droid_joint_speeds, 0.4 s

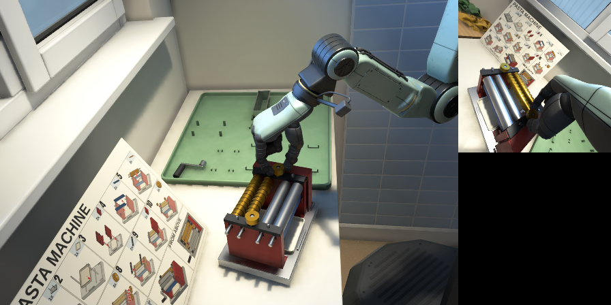R joints -79 5 123 -11 -93 14, 195 476 154, 0 0 -100, 49 87 0, 8, tips 16 36 148, 24 74 150, 8 53 77, -13 50 68. Torso joints 689. Base. Camera -366 913 720, 70 -40 -59, -56 -82 -11

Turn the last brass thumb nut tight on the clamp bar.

[-0.07, 0.01, -0.02, -0.16, -0.05, 0.23, 1.00, 0.008, 0.000, 0.000, 0.000, 0.000, 0.000, 0.000, 0.004, -0.002, 0.000, 0.002, -0.001, 0.000, 0.000, 0.000, 0.000]
